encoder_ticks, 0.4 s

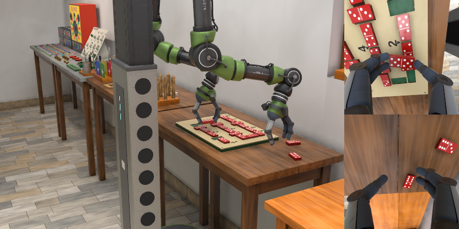R joints 11 -5 84 -16 -110 -24, 367 -304 870, 11 -2 -99, 97 23 10, 60, tips 0 -39 145, 12 38 147, -12 38 147. L joints -43 -14 92 21 -108 34, 223 37 869, 5 -4 -100, -98 17 -6, 50, tips 0 33 145, 12 -33 147, -12 -33 147. Torso joints 834. Base. Camera -585 -1649 1452, 34 90 -29, 93 -36 -2
2169,1993,3006,1863,801,1771,60,0,-39,145,12,38,147,-12,38,147,1556,1890,3096,2292,819,2436,50,0,33,145,12,-33,147,-12,-33,147,834,0,0,2048

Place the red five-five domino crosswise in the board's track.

2279,2157,2763,1962,791,1918,61,0,-39,145,12,39,147,-12,38,147,1435,2035,2924,2432,939,2698,35,0,25,144,12,-27,146,-12,-26,146,834,0,0,2048
